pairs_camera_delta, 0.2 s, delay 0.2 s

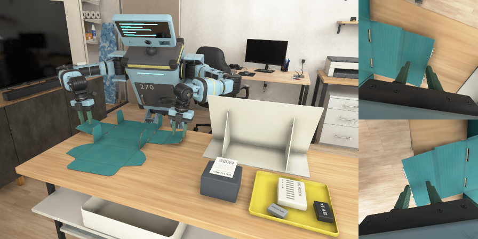R -498 11 1350, 7 94 34, 96 3 -29, 40. L -1 66 1220, -9 91 40, 96 19 -22, 40. Base. Camera 1350, 1 -93 -37

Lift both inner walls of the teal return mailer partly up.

R: position x=-8 y=+4 z=+5 rotation rx=-0.7 ry=+1.1 rz=-2.6 grip=+1 | L: position x=+7 y=+7 z=+0 rotation rx=+0.8 ry=-1.0 rz=+2.3 grip=+2 | base forward=+0 left=+0 turn_left=+0.0
